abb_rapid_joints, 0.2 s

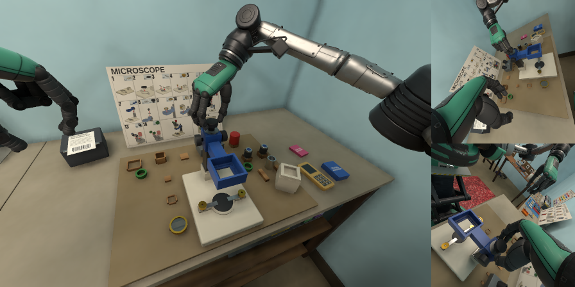R joints 115 37 -88 73 133 -92 -71, 537 -113 232, 1 0 -100, -39 92 -1, 35, tips 15 22 124, 23 72 126, 6 72 125, -10 40 66, -21 39 60. L joints 138 70 -93 120 113 -73 6, 430 163 297, 0 1 -100, -66 75 0, 39, tips 15 -20 124, 24 -73 126, 6 -74 126, -10 -40 66, -22 -39 59. Torso joints 181. Base. Head -14 26. Camera 184 -23 439, 76 -22 -61, -24 -97 5
T_ROB_R: MoveAbsJ [115.3,36.6,-88.0,72.6,132.5,-91.6,-71.5], vmax, fine, tool0;
T_ROB_R: g_MoveTo 35.1;
T_ROB_R: Set_thumb [15.0,22.0,124.5];
T_ROB_R: Set_index [23.1,72.0,125.6];
T_ROB_R: Set_middle [6.4,72.0,125.3];
T_ROB_R: Set_ring [-9.8,40.0,66.3];
T_ROB_R: Set_little [-21.4,39.0,59.7];
T_ROB_L: MoveAbsJ [138.1,69.6,-92.8,120.3,113.0,-73.3,6.4], vmax, fine, tool0;
T_ROB_L: g_MoveTo 38.6;
T_ROB_L: Set_thumb [15.5,-19.7,124.4];
T_ROB_L: Set_index [23.6,-72.9,125.6];
T_ROB_L: Set_middle [6.0,-73.6,125.8];
T_ROB_L: Set_ring [-9.6,-40.0,66.0];
T_ROB_L: Set_little [-21.6,-39.1,59.4];
Set_torso [181.4];
Set_base [0.0,0.0,0.0];
Set_head [-14.3,25.9];

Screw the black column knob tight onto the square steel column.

T_ROB_R: MoveAbsJ [114.1,29.7,-87.6,63.4,133.4,-102.6,-86.0], vmax, fine, tool0;
T_ROB_R: g_MoveTo 27.3;
T_ROB_R: Set_thumb [15.0,26.8,124.5];
T_ROB_R: Set_index [23.0,71.0,125.5];
T_ROB_R: Set_middle [6.4,67.2,125.3];
T_ROB_R: Set_little [-21.0,39.3,59.1];
T_ROB_L: MoveAbsJ [137.9,69.7,-93.1,120.5,112.9,-73.0,6.4], vmax, fine, tool0;
T_ROB_L: Set_thumb [15.6,-19.7,124.4];
T_ROB_L: Set_middle [6.0,-73.5,125.8];
T_ROB_L: Set_ring [-9.6,-40.0,66.1];
T_ROB_L: Set_little [-21.5,-39.1,59.4];
Set_torso [183.4];
Set_base [0.0,-0.2,0.0];
Set_head [-14.2,25.9];
